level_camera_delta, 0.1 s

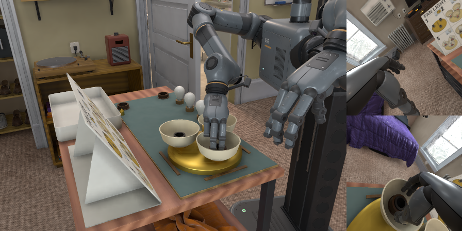R 118 425 751, -1 100 -5, -22 -5 -97, 52, tips 16 12 123, 27 81 125, 6 81 124, -13 41 66. L 217 241 474, 0 100 0, 88 0 47, 96, tips 17 13 122, 29 -106 123, 6 -107 125, -18 -107 121. Camera 518, -1 41 91, 100 3 0

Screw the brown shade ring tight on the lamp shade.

R499499499499471500501t500500500i500501500m500500500r500500500 L501500499
